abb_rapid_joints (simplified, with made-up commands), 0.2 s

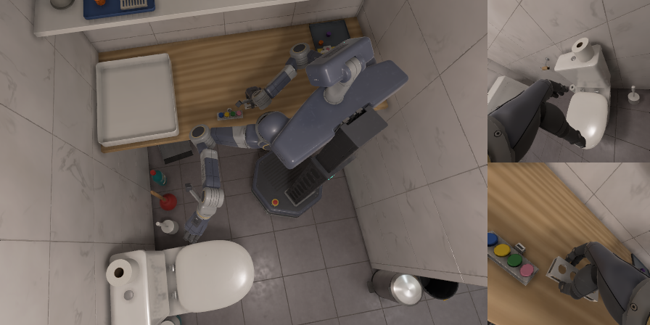R joints -8 63 -92 93 31 -108 117, 380 72 880, -2 1 -100, 93 -36 -2, 35, tips 15 21 124, 24 70 125, 6 71 125, -10 43 56, -22 42 51. L joints 51 69 72 108 -46 -86 -45, 6 639 1015, 0 0 -100, 23 -97 0, 96, tips 15 12 123, 21 -106 124, 4 -106 125, -13 -107 122, -28 -104 102. Torso joints 598. Base. Camera -181 538 2205, 23 -17 -96, -60 -80 0
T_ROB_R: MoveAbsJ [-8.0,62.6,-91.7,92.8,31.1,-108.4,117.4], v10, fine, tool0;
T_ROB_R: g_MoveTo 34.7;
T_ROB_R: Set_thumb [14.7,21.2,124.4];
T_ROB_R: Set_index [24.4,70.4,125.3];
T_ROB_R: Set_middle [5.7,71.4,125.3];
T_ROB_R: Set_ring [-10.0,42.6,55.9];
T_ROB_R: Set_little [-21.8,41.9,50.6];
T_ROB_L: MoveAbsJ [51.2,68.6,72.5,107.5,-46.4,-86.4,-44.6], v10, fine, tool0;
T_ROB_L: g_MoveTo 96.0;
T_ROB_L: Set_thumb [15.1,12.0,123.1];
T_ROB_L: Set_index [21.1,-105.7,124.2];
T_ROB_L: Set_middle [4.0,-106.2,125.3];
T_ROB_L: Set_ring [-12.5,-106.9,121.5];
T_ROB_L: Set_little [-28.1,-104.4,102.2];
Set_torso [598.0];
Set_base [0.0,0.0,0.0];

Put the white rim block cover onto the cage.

T_ROB_R: MoveAbsJ [-8.6,62.7,-91.5,92.2,31.3,-108.3,117.3], v80, fine, tool0;
T_ROB_R: g_MoveTo 20.0;
T_ROB_R: Set_thumb [16.9,43.2,119.3];
T_ROB_R: Set_index [22.9,59.0,122.6];
T_ROB_R: Set_middle [5.4,61.5,122.2];
T_ROB_R: Set_ring [-10.5,42.1,56.5];
T_ROB_R: Set_little [-21.4,41.9,50.5];
T_ROB_L: MoveAbsJ [51.3,68.5,72.5,106.9,-46.4,-86.0,-44.2], v150, fine, tool0;
Set_base [2.2,21.8,-1.0];
